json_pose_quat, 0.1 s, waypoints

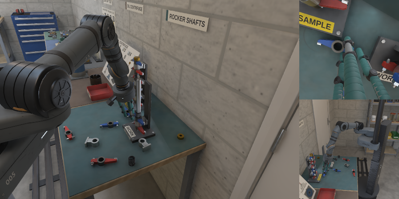R 315 568 19, 11 23 -97, 99 -3 11, 36. Base. Camera 428 -250 608, -1 86 -51, 100 3 3
{"arm": {"position": [0.315, 0.568, 0.019], "rotation": [0.041, -0.708, -0.694, -0.121], "gripper": 0.036}, "base": [0.000, 0.000, 0.000]}

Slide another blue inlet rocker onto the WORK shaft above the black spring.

{"arm": {"position": [0.314, 0.567, 0.019], "rotation": [0.039, -0.709, -0.693, -0.120], "gripper": 0.000}, "base": [0.000, 0.000, -0.001]}
